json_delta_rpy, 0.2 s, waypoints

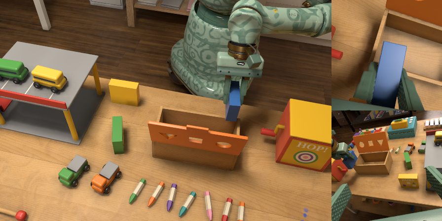R 498 50 370, 33 86 -39, 92 -39 -9, 110. L 428 525 164, 24 32 -92, 79 -61 -1, 28. Camera 882 902 780, -35 -54 -77, -85 52 2

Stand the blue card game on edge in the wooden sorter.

{"right": {"position": {"x": -0.1, "y": 0.0, "z": 0.2}}, "left": {"position": {"x": 40.5, "y": 20.8, "z": -4.6}, "rotation": {"roll": -0.3, "pitch": -0.2, "yaw": -2.7}, "grip": 0.24}}
